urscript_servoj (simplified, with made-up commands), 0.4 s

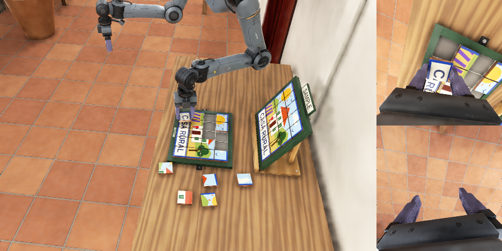R joints 19 1 6 81 -4 -101 -3, 539 -293 942, 0 0 -100, 0 100 0, 94. L joints -29 -3 9 124 21 -95 52, 250 319 902, 0 0 -100, -99 13 0, 54. Torso joints 583. Base. Camera 519 1326 1873, -19 -68 -71, -97 24 3
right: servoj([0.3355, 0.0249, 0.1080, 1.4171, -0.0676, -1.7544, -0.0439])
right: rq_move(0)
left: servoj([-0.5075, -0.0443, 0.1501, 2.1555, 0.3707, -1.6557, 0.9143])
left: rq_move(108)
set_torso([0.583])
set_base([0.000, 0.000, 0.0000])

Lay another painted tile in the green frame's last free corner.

right: servoj([0.3356, 0.0249, 0.1080, 1.4180, -0.0675, -1.7544, -0.0439])
left: servoj([-0.5809, -0.0092, 0.0216, 2.1693, 0.3117, -1.5933, 0.8948])
left: rq_move(135)
